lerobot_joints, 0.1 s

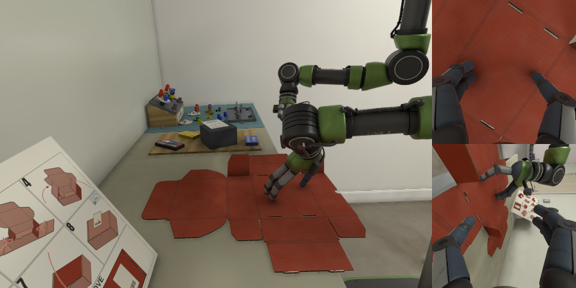R joints 22 -7 99 30 -94 -94, 441 -168 129, 26 90 -34, 9 33 94, 100, tips 0 -59 146, 12 58 147, -12 58 147. L joints -15 5 79 42 -98 35, 464 6 22, 24 -35 -91, -87 -49 -5, 99, tips 0 58 146, 12 -58 147, -12 -57 147. Torso joints 752. Base. Camera 622 648 399, 4 -93 -35, -100 -2 -6
{"right_j1.pos": 22.1, "right_j2.pos": -7.4, "right_j3.pos": 99.4, "right_j4.pos": 30.1, "right_j5.pos": -94.5, "right_j6.pos": -94.3, "right_grip.pos": 79, "right_thumb_x.pos": 0.0, "right_thumb_y.pos": -59.3, "right_thumb_z.pos": 145.6, "right_index_x.pos": 11.5, "right_index_y.pos": 57.7, "right_index_z.pos": 146.7, "right_middle_x.pos": -11.5, "right_middle_y.pos": 57.7, "right_middle_z.pos": 146.9, "left_j1.pos": -14.6, "left_j2.pos": 4.6, "left_j3.pos": 78.9, "left_j4.pos": 41.6, "left_j5.pos": -97.5, "left_j6.pos": 34.7, "left_grip.pos": 78, "left_thumb_x.pos": 0.0, "left_thumb_y.pos": 58.2, "left_thumb_z.pos": 145.6, "left_index_x.pos": 11.5, "left_index_y.pos": -58.1, "left_index_z.pos": 146.7, "left_middle_x.pos": -11.5, "left_middle_y.pos": -56.9, "left_middle_z.pos": 147.0, "t1.pos": 751.7, "forward.pos": 0.0, "left.pos": 0.0, "turn_left.pos": 0.0}

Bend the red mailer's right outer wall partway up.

{"right_j1.pos": 31.4, "right_j2.pos": -9.3, "right_j3.pos": 97.6, "right_j4.pos": 28.5, "right_j5.pos": -97.5, "right_j6.pos": -106.9, "right_grip.pos": 80, "right_thumb_x.pos": 0.0, "right_thumb_y.pos": -58.7, "right_thumb_z.pos": 145.7, "right_index_x.pos": 11.5, "right_index_y.pos": 58.0, "right_index_z.pos": 146.6, "right_middle_x.pos": -11.5, "right_middle_y.pos": 57.2, "right_middle_z.pos": 146.9, "left_j1.pos": -14.6, "left_j2.pos": 4.8, "left_j3.pos": 77.8, "left_j4.pos": 41.5, "left_j5.pos": -96.9, "left_j6.pos": 34.3, "left_grip.pos": 80, "left_thumb_x.pos": 0.0, "left_thumb_y.pos": 59.1, "left_thumb_z.pos": 145.7, "left_index_x.pos": 11.5, "left_index_y.pos": -58.5, "left_index_z.pos": 146.7, "left_middle_x.pos": -11.5, "left_middle_y.pos": -60.9, "left_middle_z.pos": 146.9, "t1.pos": 751.2, "forward.pos": 0.0, "left.pos": -0.2, "turn_left.pos": 0.0}
